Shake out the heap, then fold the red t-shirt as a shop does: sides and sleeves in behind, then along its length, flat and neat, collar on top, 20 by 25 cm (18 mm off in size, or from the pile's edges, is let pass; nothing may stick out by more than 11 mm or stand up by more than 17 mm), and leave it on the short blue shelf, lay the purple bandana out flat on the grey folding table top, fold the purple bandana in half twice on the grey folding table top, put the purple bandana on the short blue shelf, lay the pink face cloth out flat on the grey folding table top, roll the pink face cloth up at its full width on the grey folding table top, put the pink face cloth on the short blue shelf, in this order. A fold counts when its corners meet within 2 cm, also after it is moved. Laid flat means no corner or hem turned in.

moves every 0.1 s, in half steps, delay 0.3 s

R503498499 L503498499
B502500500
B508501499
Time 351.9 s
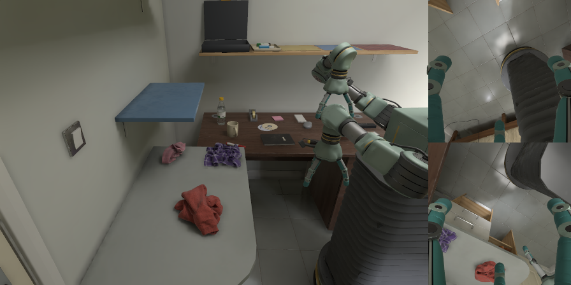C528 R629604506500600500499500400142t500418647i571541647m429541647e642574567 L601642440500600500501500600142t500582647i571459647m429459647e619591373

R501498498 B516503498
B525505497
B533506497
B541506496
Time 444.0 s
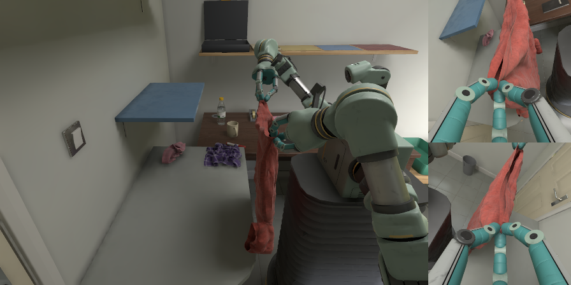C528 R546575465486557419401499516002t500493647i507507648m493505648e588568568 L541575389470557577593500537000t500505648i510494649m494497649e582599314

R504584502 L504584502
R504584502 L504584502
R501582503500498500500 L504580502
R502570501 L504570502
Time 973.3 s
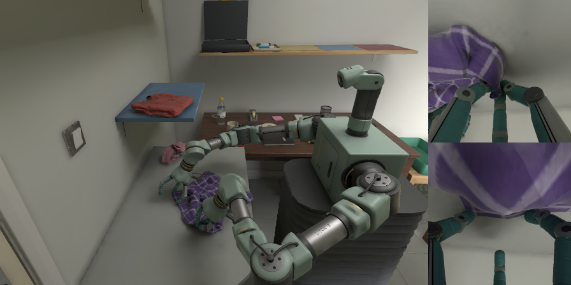C528 R452686471452586486484476404081t500451647i542524647m458525647e537639521 L488681421453587516513525404000t500507648i508495648m494497649e534636345

R503502499
R503504499
R502506501
R502506501
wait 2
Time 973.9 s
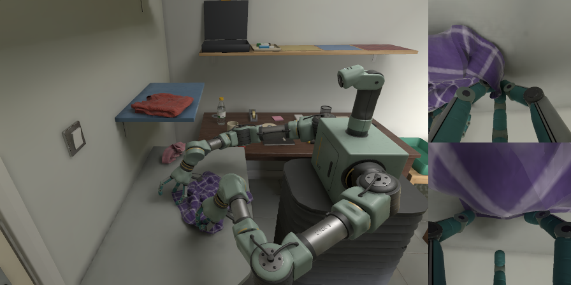C528 R452686470451586486484475404081t500451647i541524646m458525647e537639521 L488681421453587516513525404000t500507648i508495648m494497649e534636345

Ri502500500
hold
R502506501500500500500
Ri502499501
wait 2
Rt500505500i497497500m504497500
R504506502i496497500
R506506501m504498500
R506506501t500505500i496497500m505498500
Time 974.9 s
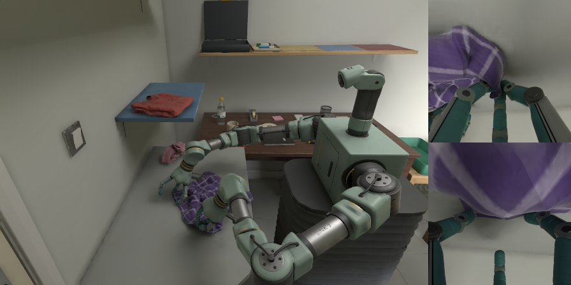C528 R452687470452586486484475404081t500452646i541525646m458525647e537639521 L488681421453587516513525404000t500507648i508495648m494497649e534636345

R507506499t500505500i496497500m505498500
R507506499t500505500i496496500m504497500
R507506499t500505500m504497500
R507506499t500505500i497497500m504497500
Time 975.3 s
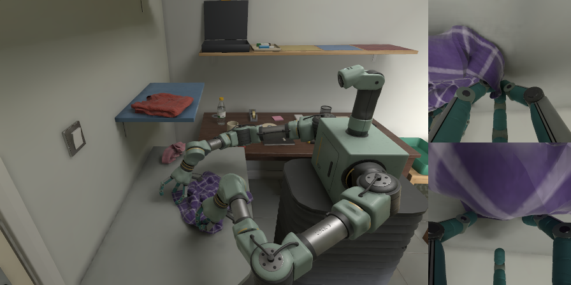C528 R452687471451586486484476404072t500455646i537523646m462522647e537640522 L488681421453587516513525404000t500507648i508495648m494497649e534636345

R509506500t500505500i497497500m505497500
Rt500505500i497497500m505497500
R510506499t500505500i497497500m505497500
Rt500505500i497497500m505497500
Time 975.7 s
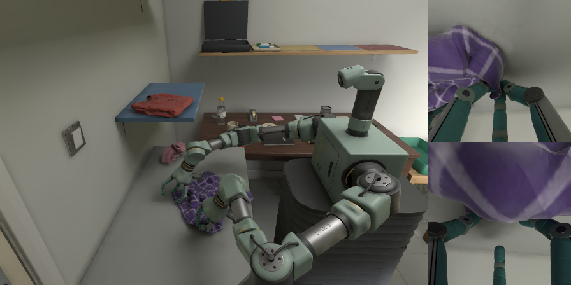C528 R452687471451586487484476404063t500459646i534521646m467519647e537640522 L488681421453587516513525404000t500507648i508495648m494497649e534636345

R508506498t500505500i497497500m505497500
R508506498t500504500i497497500m505497500
R507506499t500504500i497497500m505497500
R509504500t500504500i497497500m505497499
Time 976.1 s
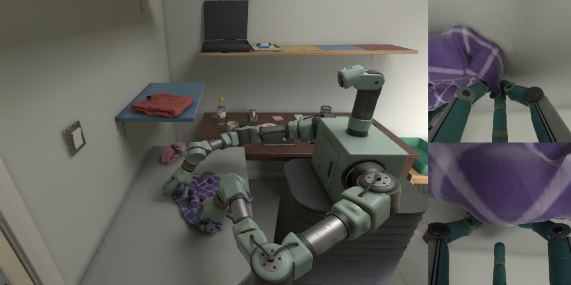C528 R453687471451586487484476404051t500465646i530518646m473515647e537640523 L488681421453587516513525404000t500507648i508495648m494497649e534636345

R509504500t500504500i497497500m505497499
R509506500t500504500i497497500m505498500
Rt500504500i497497500m504498500
R507506499t500504500i497497500m504498500
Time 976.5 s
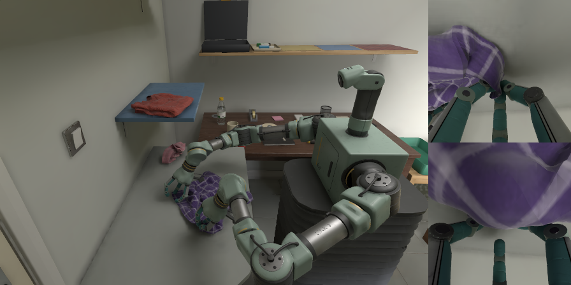C528 R454688472451586487484476404041t500470646i526516646m479512647e538640523 L488681421453587516513525404000t500507648i508495648m494497649e534636345

R507506499t500504500i497497500m504498500
R509506500i497497500m504498500
Rt500503500i497496500m504498500
R508506502t500503501i497496500m504497500
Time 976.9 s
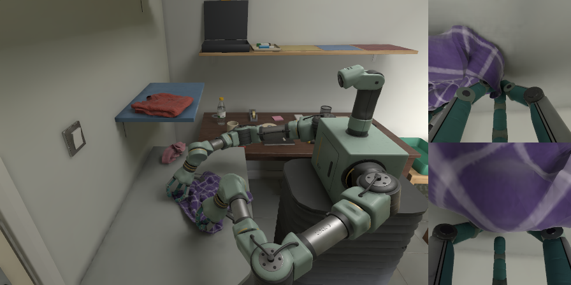C528 R454688472451586486484476404031t500475646i522515646m484509646e538641524 L488681421453587516513525404000t500507648i508495648m494497649e534636345

R508506502t500503501i497496500m504497500
Rt500503501i497496500m504497500
R507506499t500504500i497497500m504498500
R508508498t500504500i496497500m505498500
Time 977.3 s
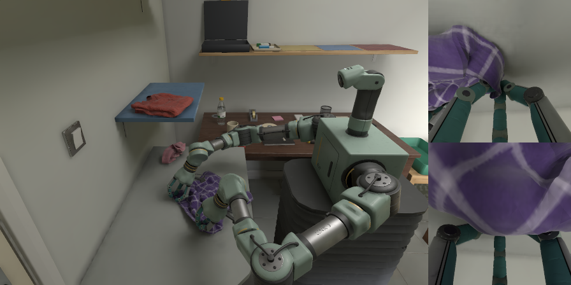C528 R455688472451586486484476404022t500479646i519513646m489507647e538641525 L488681421453587516513525404000t500507648i508495648m494497649e534636345

Rt500504500i496497500m505498500
R507506499t500504501i496497500m505497500
Rt500504501i496496500m505497500
Rt500504501i496496500
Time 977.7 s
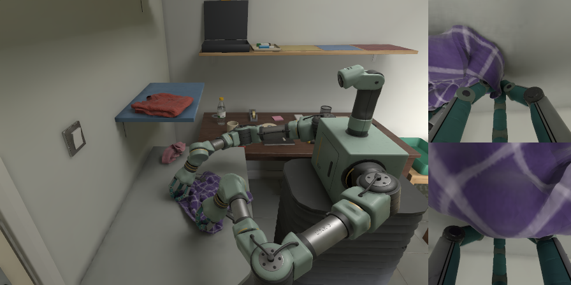C528 R456689472451586486484476404012t500484646i515510646m493504647e539641525 L488681421453587516513525404000t500507648i508495648m494497649e534636345

Rt500505500i496495499m503498499
R503506499t500506500i495495499
Rt500507499i494495499
Rt500507499i494495499
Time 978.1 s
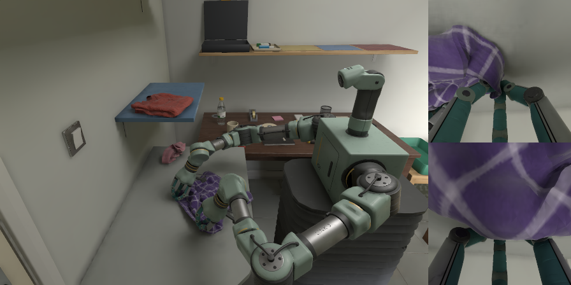C528 R456689472451586486484475404004t500488647i512509648m497502648e539642526 L488681421453587516513525404000t500507648i508495648m494497649e534636345

Rt500508498i493494498
Rt500504498i496495498m504496498
Rt500513492i485488489m516489489
Rt500522486i474482479m527483478 Lt500485492i479513487m521511486
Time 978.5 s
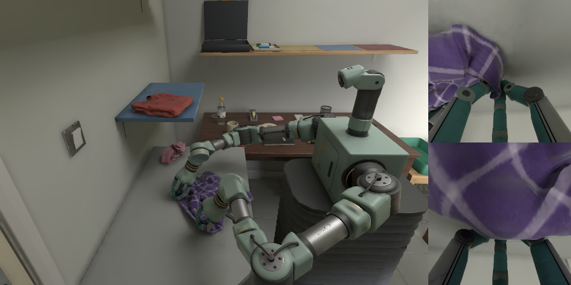C528 R456689472451586486484475404001t500492648i509508649m497504648e539641526 L488681422453587516513525404000t500507648i508495648m494497649e534636345

R502504501t500527482i468479472m533479469
Lt500482490i476515484m524513483
Lt500480488i473516481m526514480
Lt500485491i479512486m520511486
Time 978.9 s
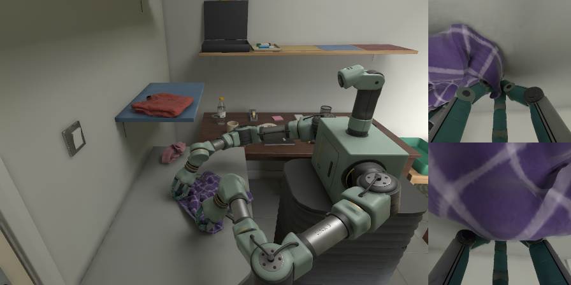C528 R456689472452586486484475404000t500494647i507507648m497504648e539642526 L488681421453587516513525404000t500507648i508495648m494497649e534636345

Lt500486492i481512488m519510487
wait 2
R503498499
R504494497
R506488494
R505480491t500523485i472482477m530481473
R506476489t500517490i480488485m524484481
R506474489t500513493i484492490m518487487
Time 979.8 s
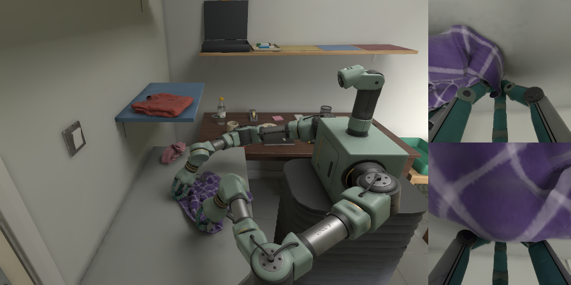C528 R456689472452586486484475404000t500495647i506506647m497504649e539642526 L488681421453587516513525404000t500507648i508495648m494498649e534636345

R508474490t500516491i481490487m521486484
R507474492t500518489i478488484m524484480
R507474492t500510495i488494493m513491490
R505474491t500511494i486493492m512491489
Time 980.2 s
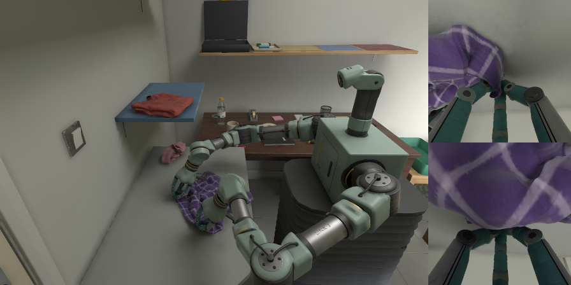C528 R457686470452586486484476404000t500494647i507503647m497504649e538640525 L488681421453587516513525404000t500507648i508495648m494498649e534636345

R506474489t500513493i484491490m515489487
R505474491t500516490i481489486m519487484
R507474492t500514491i483490488m517488486
R506474494t500509495i489493493m511492492
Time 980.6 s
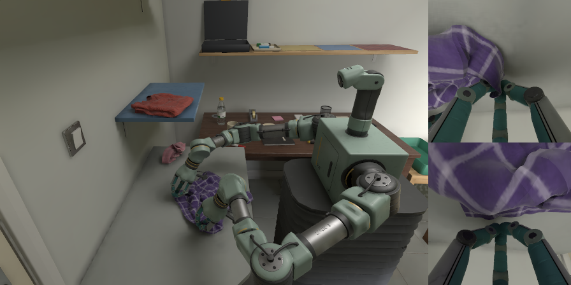C528 R458682469452586486484475404000t500494647i507504647m496505649e538638525 L488681421453587516513525404000t500507648i508495648m494498649e534636345

R506478494t500503498i496497497m504496496
R505482496i496498497
hold
hold
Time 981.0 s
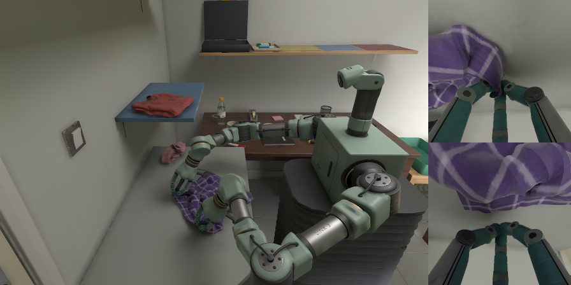C528 R458679467452586486484475404000t500495647i507503647m496505648e537635525 L488681421453587516513525404000t500507648i508495648m494498649e534636345

hold
R502496501
Rm505496497
hold
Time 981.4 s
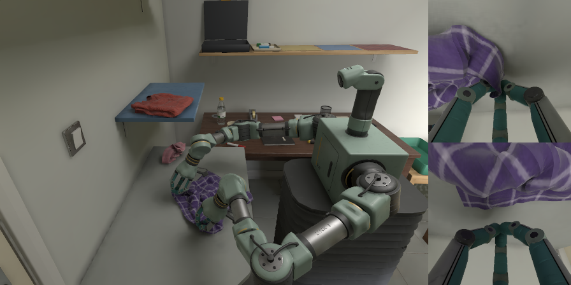C528 R458676467452586486484475404000t500494647i508504647m495506647e537634524 L488681421453587516513525404000t500507648i508495648m494498649e534636345

Rt500499499i499500499m501498498
R499498502t500482502i514508502m485507502
R495498504t500463501i525515501m469516501 L501498503
R493498505t500462500i530518500m466519500 L500498504
R492498507t500474498i525515499m474514498 L499498506
R489498508t500489498 L499498506
R489496508i507504499m494503499 L501496507
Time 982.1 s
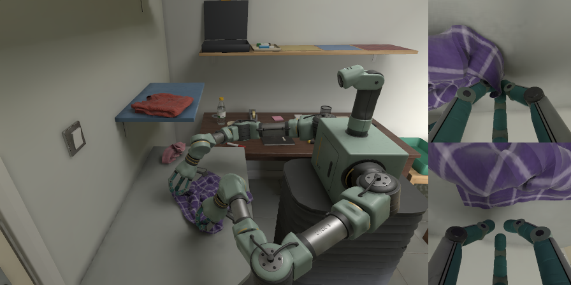C528 R458676467452586486484476404028t500476649i519510648m483511649e536634524 L488681421453587516513525404000t500507648i508495648m494498649e534636345

R489498508 L501496507
R490498506 L499496506
R490498506t500501500i499500500m501499500 L499498506
R490498506 L498498508
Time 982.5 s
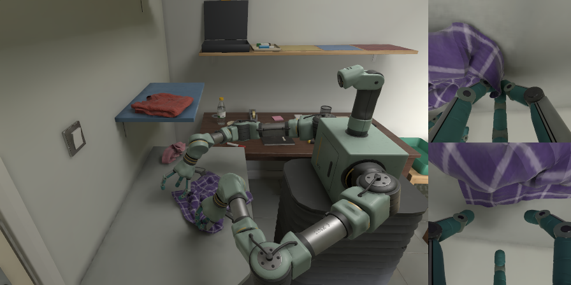C528 R456677468452586486484475404082t500451646i542525647m458525647e536634524 L487681422453587516513525404000t500507648i508495648m494498649e533636346

R489498508 L498498508
R490500506 L498498508
R489500508 L497498510
R490502506 L499496511
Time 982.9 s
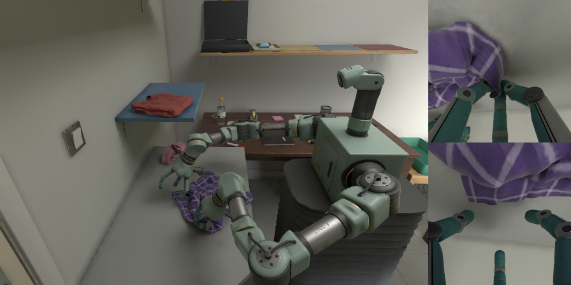C528 R454677469452586486484475404082t500451646i543525647m458525647e536634523 L487681424453587516513525404000t500507648i508495648m494498649e533636347

R492502507498500499500 L498496512
R493504505 L498496512
R495504504 L495498513
R498504504 L495498513
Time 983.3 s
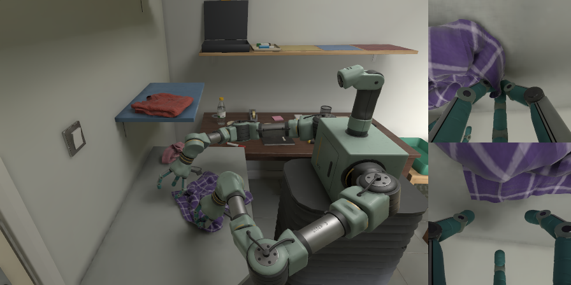C528 R451677470452586486484476404082t500451646i542525647m458524647e535634522 L486681425453587516513525404000t500507648i508495648m494498649e532636348

R501502503 L495498513
R502504501 L497498514
R502504501 L497498514
R502506501 L497498514
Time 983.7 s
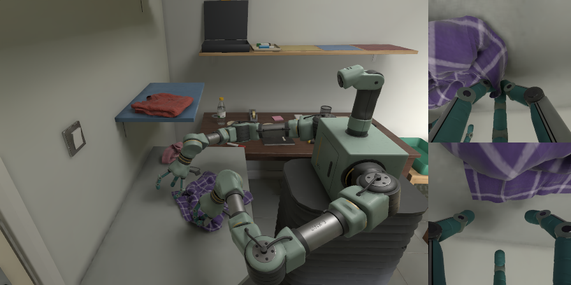C528 R450678471452587485484475405082t500451646i542525647m458524647e535634521 L485681427453587516514525404000t500507648i508495648m494498649e531636350

R502508501 L495498513
R502508501 L495498513
R503510499 L495498513
R503508499 L496496511
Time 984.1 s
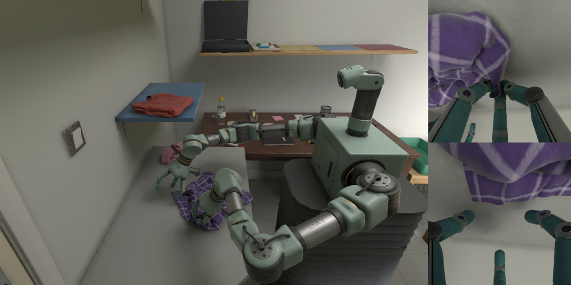C528 R450680471452587485484475405082t500451646i542525647m458524647e535635521 L484681430453587516514525404000t500507648i508495648m494498649e530636353

R503510499 L499496511
R503510499 L500496509
R504512500 L500498509
R504510500 L499498506
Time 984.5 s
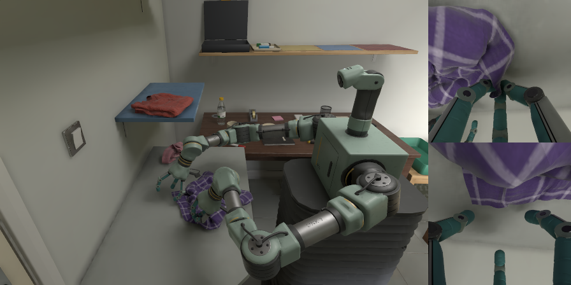C528 R450682471452587485484475405082t500451646i542525647m458524647e536636521 L483681432453587516514525404000t500507648i508495648m494498649e529636355

R503510499 L500498504
R502510501 L500498504
R503508499
R503504499
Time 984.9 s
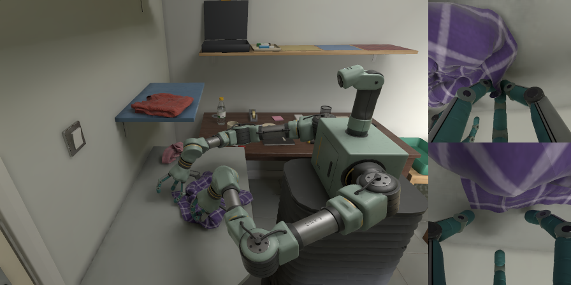C528 R450684471452587485484475405082t500451646i542525647m458524647e536638520 L482681433453587516513525404000t500507648i508495648m494498649e529636356

R503500499
hold
hold
hold
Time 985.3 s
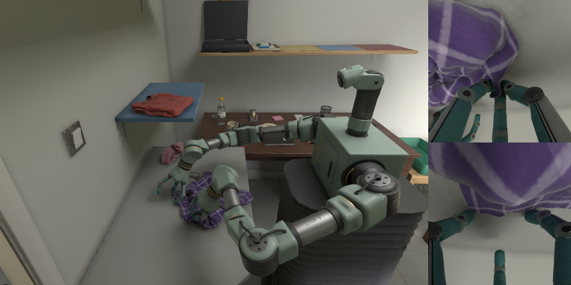C528 R450686471452587485484475405082t500451646i542525647m458524647e536639520 L482681434453587516513525404000t500507648i508495648m494498649e529637357

hold
L502496501
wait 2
R503498499 L502498501
R503502499
R503504499
R504506502
R504506502
Ri500499500
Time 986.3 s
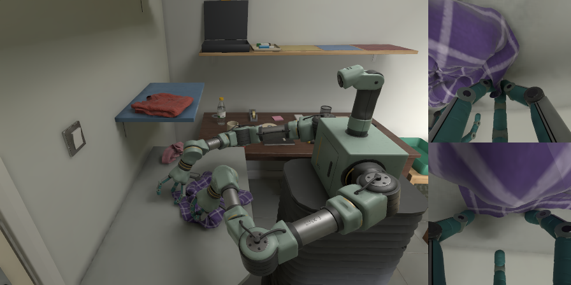C528 R450686471452587485484475405082t500451646i542525647m458524647e536639520 L482681434453587516513525404000t500507648i508495648m494498649e529637357

R502506501
hold
R503506499t500499501
Ri501498500
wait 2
Rt500505500i496496500m504497500
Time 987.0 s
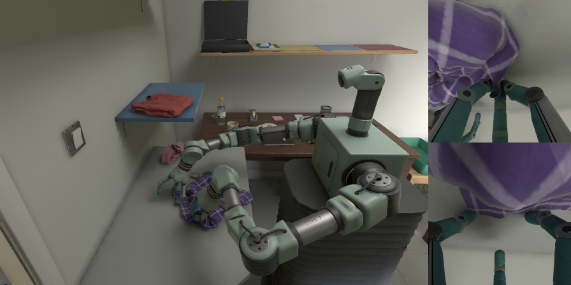C528 R450687471452586485484475405081t500452646i542526646m458524647e536639520 L482681434453587516513525404000t500507648i508495648m494498649e529637357

R504508502
R504508505m504497500
R505506503t500505500i496497500m505498500
R505506503t500505500i496497500m505498500
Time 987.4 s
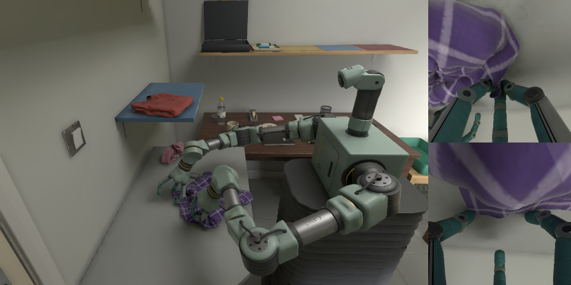C528 R450686471452587486484475404080t500452647i541525646m459524647e536639520 L482681434453587516513525404000t500507648i508495648m494498649e529637357

R505506503t500505500i496497500m505498500
R507506504t500505500i496497500m505497500
Rt500505500i496498500m505497500
R508506502t500505500i496498500m505497500
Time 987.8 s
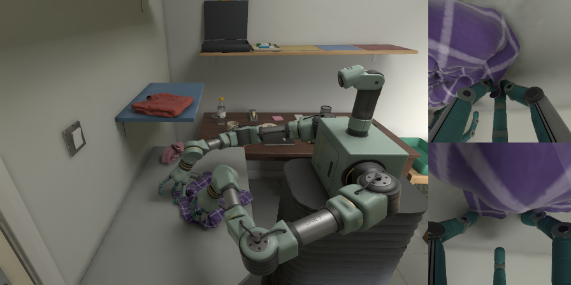C528 R450687472452587486484476404069t500456647i536521646m464521647e536639521 L482681434453587516513525404000t500507648i508495648m494498649e529637357

R508506502t500505500i496498500m505497500
R508506502t500505500i496498500m505497500
R508506502t500505500i496498500m505497500
R508506502t500505500i496498500m505497500
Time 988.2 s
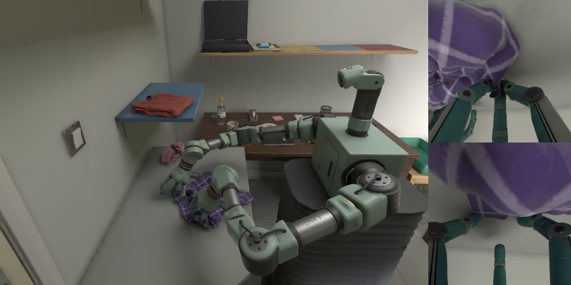C528 R450687473452586486484476404058t500460646i532518646m470518647e537640522 L482681434453587516513525404000t500507648i508495648m494498649e529637357

R508506502t500505500i496498500m505497500
R506506501t500504500i496498500m505497499
R506506501t500504500i496498500m505497499
R506506501t500504500i496497500m505497500
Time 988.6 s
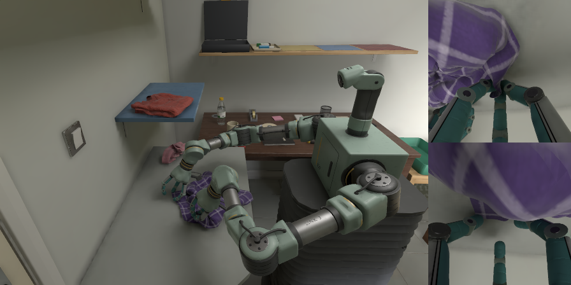C528 R451687474452586486484476404047t500466646i527516646m476514647e537640523 L482681434453587516513525404000t500507648i508495648m494498649e529637357

R508506502t500504500i496497500
R508506502t500504500i496497500m504498500
R507506504t500504501i496498500m504497500
Rt500503501i496498500m504497500
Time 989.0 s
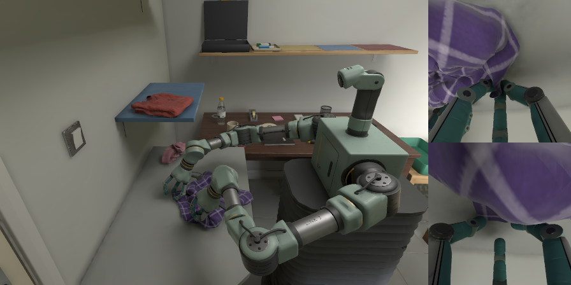C528 R451688475452586486484476404037t500469646i523514646m481511646e538640524 L482681434453587516513525404000t500507648i508495648m494498649e529637357

R507506504t500504500i496498500m504497500
Rt500505500i496497500m505497500
R508506502i496497500m505497500
R508506502t500504501i496497500m505497500
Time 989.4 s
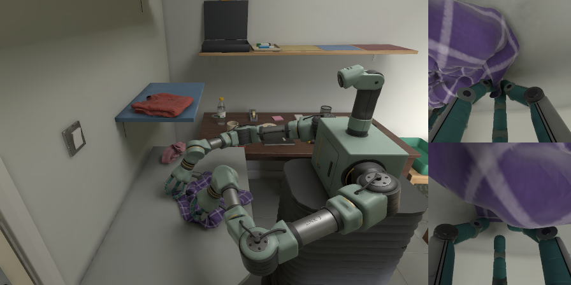C528 R452688475452586486484475404027t500475646i519511646m485509647e538641524 L482681434453587516513525404000t500507648i508495648m494498649e529637357

R508506502t500504501i496497500m505497500
R508506502t500504501i495497500m505497500
R508506502t500505500i495497500m505497500
Rt500505500i495497500m505497500
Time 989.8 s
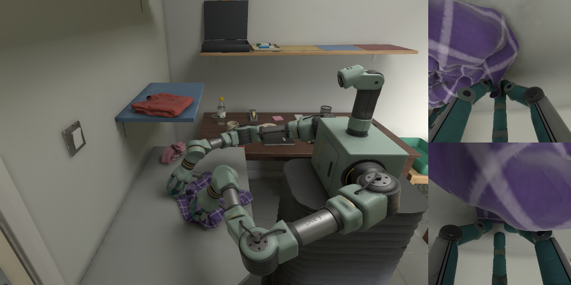C528 R452688476452586486484475404014t500481646i514508647m491505647e539641525 L482681434453587516513525404000t500507648i508495648m494498649e529637357

R504506500t500505500i495497500m505498499
Rt500505500i494497499
Rt500505500i493497499
Rt500506499i493496498
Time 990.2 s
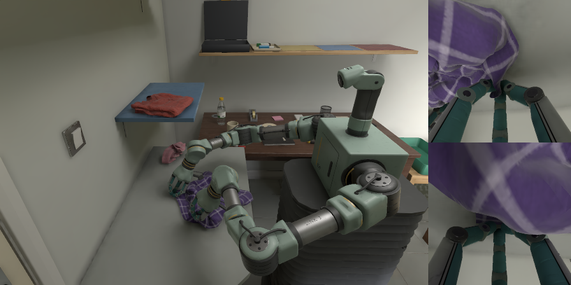C528 R453689477452586486484475405003t500487646i509505647m496502648e539641526 L482681434453587516513525404000t500507648i508495648m494498649e529637357

R502506501t500506499i492496498
Rt500507499i493496498
Rt500507499
Rt500508498
